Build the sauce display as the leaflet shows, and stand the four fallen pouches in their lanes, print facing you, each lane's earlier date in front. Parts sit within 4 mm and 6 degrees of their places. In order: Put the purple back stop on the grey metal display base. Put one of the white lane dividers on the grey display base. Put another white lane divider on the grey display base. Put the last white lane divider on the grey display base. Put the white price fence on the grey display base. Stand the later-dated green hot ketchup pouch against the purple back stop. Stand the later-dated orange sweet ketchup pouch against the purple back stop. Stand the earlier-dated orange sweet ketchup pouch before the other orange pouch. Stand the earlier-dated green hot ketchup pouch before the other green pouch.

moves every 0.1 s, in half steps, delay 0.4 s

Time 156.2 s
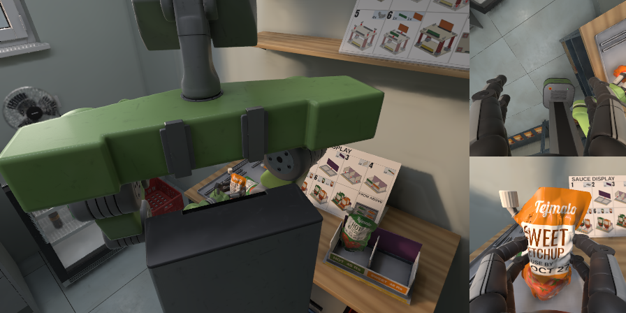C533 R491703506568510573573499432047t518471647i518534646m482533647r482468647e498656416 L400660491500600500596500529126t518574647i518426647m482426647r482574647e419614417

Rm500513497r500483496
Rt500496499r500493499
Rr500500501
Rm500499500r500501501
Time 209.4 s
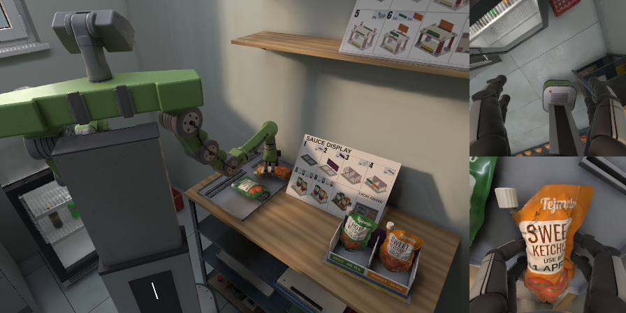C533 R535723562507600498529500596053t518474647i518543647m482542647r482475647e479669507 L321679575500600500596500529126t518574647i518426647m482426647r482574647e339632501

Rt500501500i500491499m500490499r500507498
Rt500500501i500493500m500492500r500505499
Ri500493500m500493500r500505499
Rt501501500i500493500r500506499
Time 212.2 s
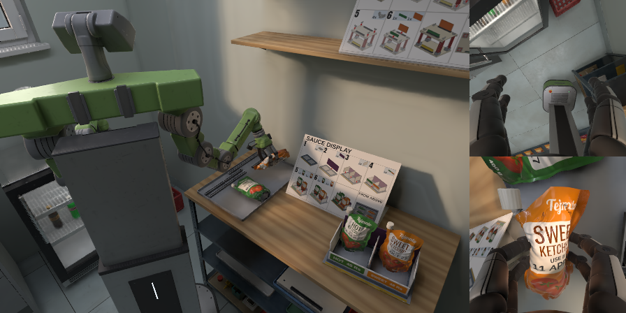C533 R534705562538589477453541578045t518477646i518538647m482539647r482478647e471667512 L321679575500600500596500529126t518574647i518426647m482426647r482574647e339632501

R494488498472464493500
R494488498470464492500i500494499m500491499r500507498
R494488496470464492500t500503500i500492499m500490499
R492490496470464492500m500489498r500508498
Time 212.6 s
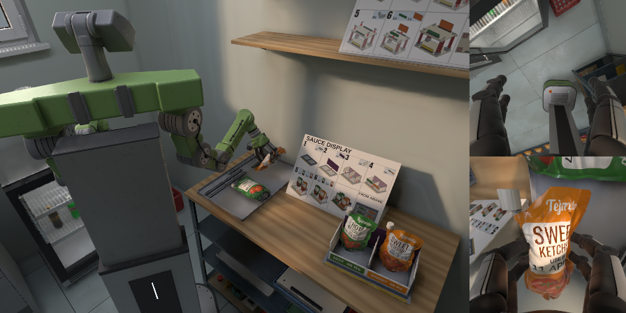C533 R534703561550582473437556553049t518475646i518540647m482541648r482476647e468667512 L321679575500600500596500529126t518574647i518426647m482426647r482574647e339632501

R492488496470466492500
R492488496468468492500i500494500m500491499r500507499
R494488496468468492500t500501500i500495500r500505499
R492490496468468492500m500493500
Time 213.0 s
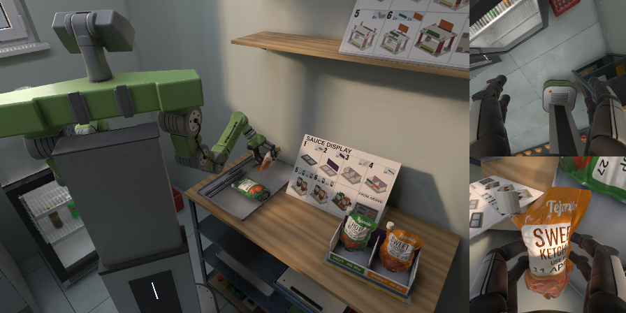C533 R533702561561574470429567522048t518476646i518540647m482541648r482477647e464668510 L321679575500600500596500529126t518574647i518426647m482426647r482574647e339632501

R492490496468468492500t501500500i500495500
R492490496466468492500i500496500m500493499r500504499
R492490496464470492500
R492490496464472492500
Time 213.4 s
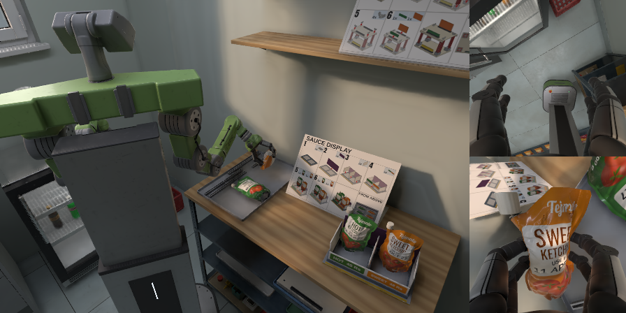C533 R532700561572563471432572488047t518477647i518540647m482541647r482477647e460670508 L321679575500600500596500529126t518574647i518426647m482426647r482574647e339632501

R492490496464472492500
R492492494464472490500
R490492493462474490500
R490492493462476490500t500501500
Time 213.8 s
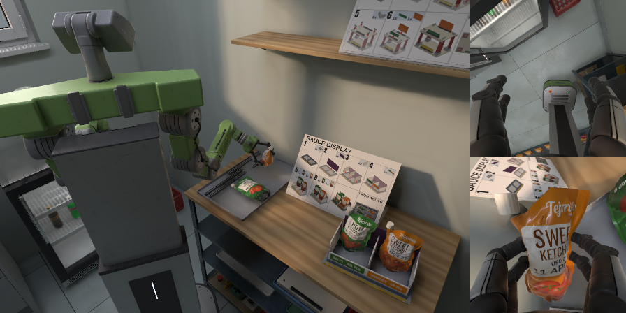C533 R531698561581552473442568455049t519476647i518541647m482543647r482477647e457672504 L321679575500600500596500529126t518574647i518426647m482426647r482574647e339632501

R490492495460476490500
R492492494461476488500
R490492493461476488500
R490492493463478488500
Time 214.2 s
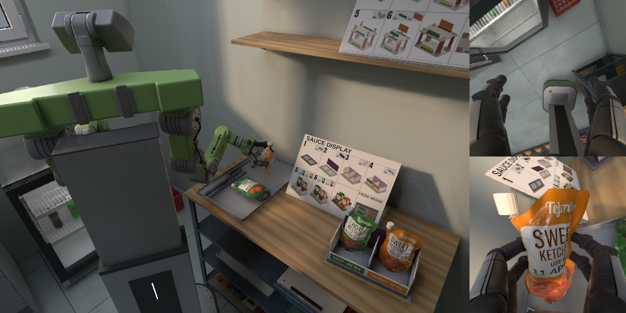C533 R530696560589539478458555428049t519475647i518541647m482543647r482477647e454674500 L321679575500600500596500529126t518574647i518426647m482426647r482574647e339632501

R490492493461480488500
R492492494463482486500
R492492494467484486500
R488492491471486488500
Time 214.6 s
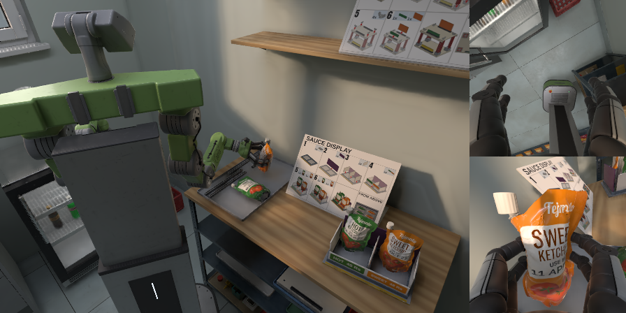C533 R529695560595526484476534409049t519475647i518540647m482543647r482477647e452676495 L321679575500600500596500529126t518574647i518426647m482426647r482574647e339632501

R486490491474488491500
R484496491484492495500
R484502491
R488506493498500498500
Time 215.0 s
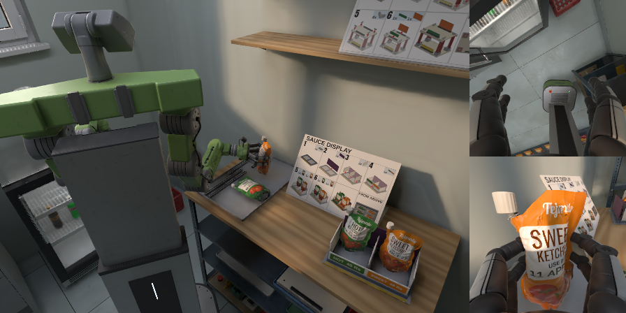C533 R527694559599514491490510401049t519475647i518540647m482542647r482477647e450677490 L321679575500600500596500529126t518574647i518426647m482426647r482574647e339632501

hold
hold
hold
R500498496
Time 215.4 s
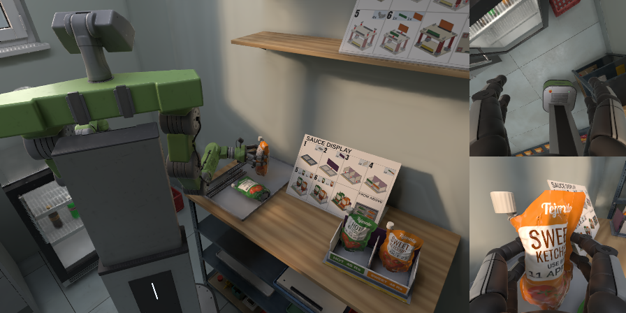C533 R525694558599510495495500400049t519475647i518540647m482542647r482477647e449678485 L321679575500600500596500529126t518574647i518426647m482426647r482574647e339632501

R504504496500500496500
R510514497501500490500
R510520497499500486500
R504522498499500488500
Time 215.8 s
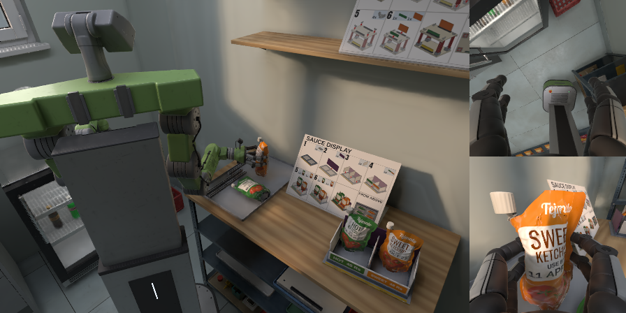C533 R524694558599509495495500400049t519474647i518540647m482542647r482477647e449678486 L321679575500600500596500529126t518574647i518426647m482426647r482574647e339632501

R500520498500500492500
R498518498500500496500
R498518496
R498516498
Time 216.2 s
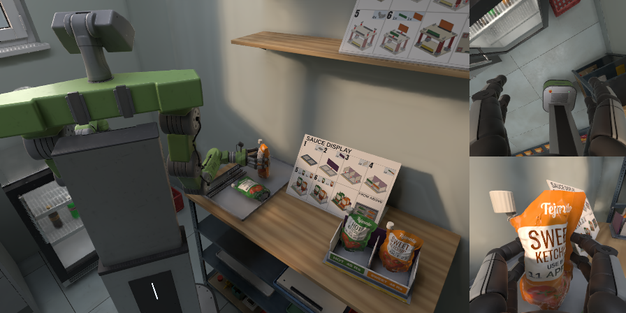C533 R526698558600502494494499400049t519474647i518540647m482542647r482477647e450678487 L321679575500600500596500529126t518574647i518426647m482426647r482574647e339632501

R500508498
hold
hold
hold
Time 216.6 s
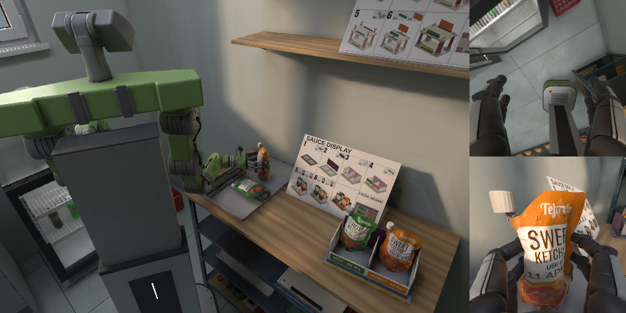C533 R526702557600499494494500400049t519474647i518539647m482542647r482477647e450679489 L321679575500600500596500529126t518574647i518426647m482426647r482574647e339632501

R498502498t500501499
R498506498t500493502i500503501m500499501r500494502
Rt500473504i500519502m500516503r500471504
R500502498t500459501i500530500m500528501r500455501
Rt499463497i500528498m500527498r500458497
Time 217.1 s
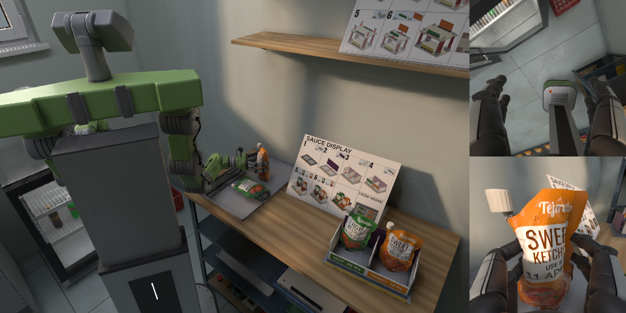C533 R526703558600499494494500400049t519474647i518540647m482542647r482478647e450679489 L320679575500600500596500529126t518574647i518426647m482426647r482574647e339632501

Ri500520496m500521496r500470494
Rt500489497i500508498m500508498r500488496
Ri500501500
Rm500498500r500501500
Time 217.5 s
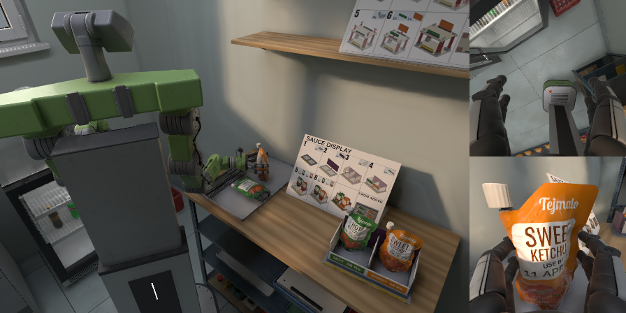C533 R526704557600499494494499400106t519441650i518563649m482563649r482444651e450679489 L320679575500600500596500529126t518574647i518426647m482426647r482574647e339632501

Rt500501500
hold
hold
Rt500501500
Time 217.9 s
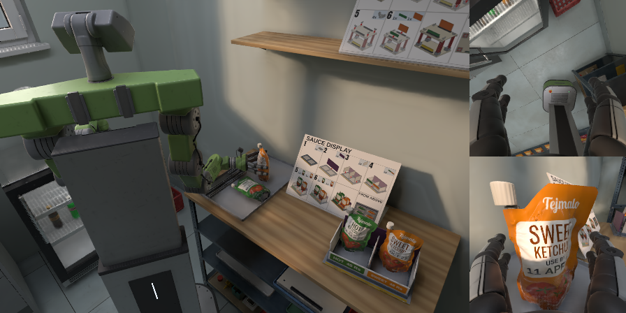C533 R526704558600499494494500400126t519424646i518575646m482575647r482426646e450679490 L320679575500600500596500529126t518574647i518426647m482426647r482574647e339632501

hold
hold
hold
hold
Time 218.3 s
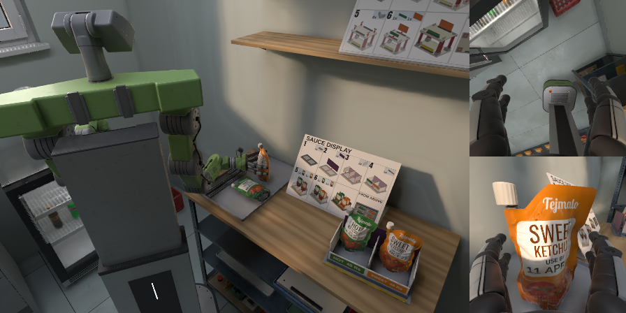C533 R526704558600499494494500400126t519426646i518574647m482574646r482426647e450679490 L320679575500600500596500529126t518574647i518426647m482426647r482574647e339632501

R496498498
R476496499
R450494501
R430484502
